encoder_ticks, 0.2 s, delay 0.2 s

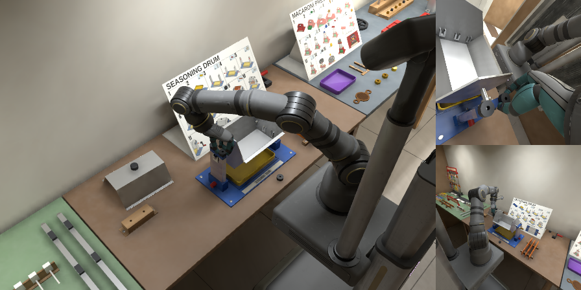R joints -52 37 -30 73 14 111 173, 378 199 188, 0 0 -100, -87 -49 0, 11, tips 12 24 104, 13 56 106, 6 38 53. Torso joints 519. Base. Camera -241 804 1116, 50 -48 -72, -69 -72 -1
1454,2473,1709,2882,2204,3308,4014,11,12,24,104,13,56,106,6,38,53,519,0,0,2048

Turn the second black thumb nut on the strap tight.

1454,2473,1708,2882,2204,3308,4014,20,13,16,104,12,63,106,6,36,59,519,0,0,2048
